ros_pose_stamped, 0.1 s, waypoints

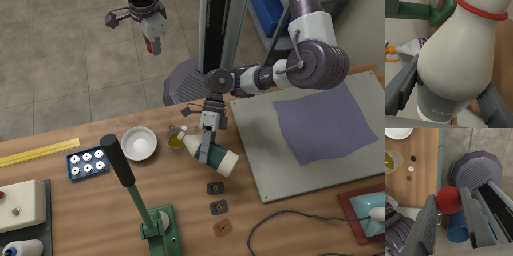R 420 44 271, 0 0 -100, -43 -91 0, 32. L 569 308 104, 81 33 -48, -50 -2 -87, 70. Camera 758 383 841, -31 -20 -93, -52 85 -1
right_pose: {position: {x: 0.4202, y: 0.0440, z: 0.2710}, orientation: {x: 0.976, y: -0.218, z: -0.001, w: 0.002}}
right_gripper: {position: 0.0322}
left_pose: {position: {x: 0.5693, y: 0.3079, z: 0.1035}, orientation: {x: -0.668, y: 0.541, z: -0.248, w: 0.447}}
left_gripper: {position: 0.0701}

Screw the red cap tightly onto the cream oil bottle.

right_pose: {position: {x: 0.4205, y: 0.0436, z: 0.2709}, orientation: {x: 0.976, y: -0.218, z: -0.001, w: 0.002}}
right_gripper: {position: 0.0189}
left_pose: {position: {x: 0.5692, y: 0.3077, z: 0.1057}, orientation: {x: -0.666, y: 0.543, z: -0.244, w: 0.449}}
left_gripper: {position: 0.0577}
